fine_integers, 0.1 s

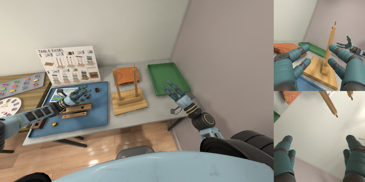R 405 -241 250, 91 40 14, -37 61 70, 112, tips 19 -66 131, 19 66 131, -19 66 131, -19 -66 131. L 518 245 166, 32 -92 22, -90 -22 38, 40, tips 18 28 131, 19 -28 131, -19 -28 131, -19 28 131. Base. Camera 124 -11 637, 58 -10 -81, -17 -99 0
40538,-24129,25003,2745,14836,9748,11170,1857,-6593,13112,1857,6580,13117,-1857,6583,13116,-1857,-6581,13117,51764,24488,16618,13390,-5992,12474,3976,1838,2787,13119,1857,-2810,13078,-1857,-2811,13094,-1857,2821,13142,0,0,0

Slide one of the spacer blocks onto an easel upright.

40565,-24145,24986,2751,14835,9751,11170,1857,-6583,13117,1857,6567,13123,-1857,6567,13123,-1857,-6567,13123,55907,24274,18861,13401,-1839,13119,3977,1838,2796,13116,1857,-2831,13072,-1857,-2756,13086,-1857,2842,13137,15,-6,1
